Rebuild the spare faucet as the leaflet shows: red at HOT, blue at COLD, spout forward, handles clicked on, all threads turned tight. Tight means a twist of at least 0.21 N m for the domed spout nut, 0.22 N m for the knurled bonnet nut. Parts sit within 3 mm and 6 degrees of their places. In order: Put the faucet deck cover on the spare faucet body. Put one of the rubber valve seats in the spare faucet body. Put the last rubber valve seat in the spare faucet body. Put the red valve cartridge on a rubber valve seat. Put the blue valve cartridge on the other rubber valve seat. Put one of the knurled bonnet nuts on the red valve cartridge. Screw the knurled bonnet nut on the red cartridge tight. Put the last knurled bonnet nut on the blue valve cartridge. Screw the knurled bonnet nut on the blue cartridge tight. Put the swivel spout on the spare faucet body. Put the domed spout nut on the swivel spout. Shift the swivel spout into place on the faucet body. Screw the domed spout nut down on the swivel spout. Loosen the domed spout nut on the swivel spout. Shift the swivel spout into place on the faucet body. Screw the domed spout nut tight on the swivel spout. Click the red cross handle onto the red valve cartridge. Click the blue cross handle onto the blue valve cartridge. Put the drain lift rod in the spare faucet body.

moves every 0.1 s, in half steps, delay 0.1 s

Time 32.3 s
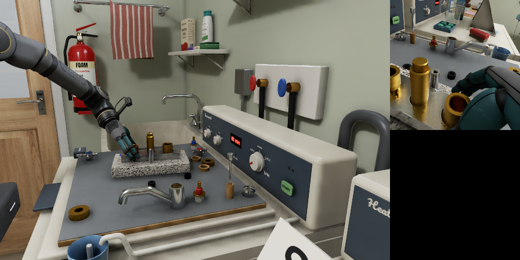C514 R454562445555583510519499402064t513501604i518578605m503578606e385486408

R483468494m500499500
Rt500501500i500499500
hold
hold
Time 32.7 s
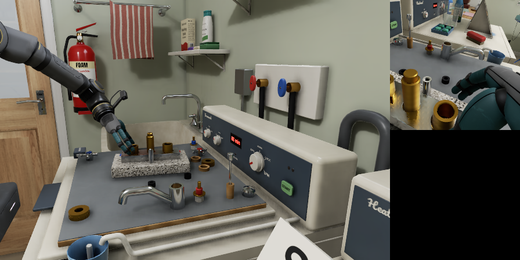C514 R451557444555583510519499402065t513500605i518577605m503578605e383483405

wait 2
Rt500499500i500502500m500495499
Rt499495500i498506500m500480493
Rt499491499i496509499m501463475
Rt500491499i496509498m502466462
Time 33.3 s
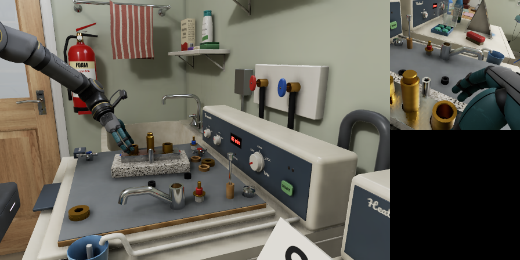C514 R451557444555583510519499402064t513499604i517580606m503570604e383483405

Rt500493499
hold
Rm500498494
Rm500500496
